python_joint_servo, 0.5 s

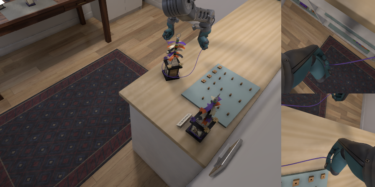R joints 29 17 -104 87 14 -55 -50, 239 9 894, 65 -14 -75, -59 53 -61, 0, tips 18 39 106, 20 49 107, 7 45 63, -11 43 56. L joints 0 16 -119 61 -16 -38 -157, -129 46 772, -21 -70 -68, -19 -65 73, 0, tips 17 -39 105, 20 -48 107, 7 -45 63, -10 -43 56. Torso joints 687. Base. Camera 608 -936 1612, -44 44 -79, 70 72 1
right.servo_j([0.502, 0.303, -1.819, 1.526, 0.240, -0.959, -0.870])
right.gripper.move(0.000)
right.move_thumb(0.018, 0.039, 0.106)
right.move_index(0.020, 0.049, 0.107)
right.move_middle(0.007, 0.045, 0.063)
right.move_ring(-0.011, 0.043, 0.056)
left.servo_j([-0.007, 0.274, -2.082, 1.062, -0.272, -0.665, -2.741])
left.gripper.move(0.000)
left.move_thumb(0.017, -0.039, 0.105)
left.move_index(0.020, -0.048, 0.107)
left.move_middle(0.007, -0.045, 0.063)
left.move_ring(-0.010, -0.043, 0.056)
torso.move(0.687)
base.move(0.000, 0.000, 0.000)

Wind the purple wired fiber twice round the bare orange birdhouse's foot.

right.servo_j([0.434, 0.299, -1.874, 1.557, 0.262, -1.013, -0.890])
right.move_thumb(0.019, 0.047, 0.102)
right.move_index(0.022, 0.041, 0.101)
left.servo_j([0.038, 0.333, -2.092, 1.140, -0.264, -0.708, -2.770])
left.move_thumb(0.018, -0.047, 0.101)
left.move_index(0.021, -0.041, 0.102)
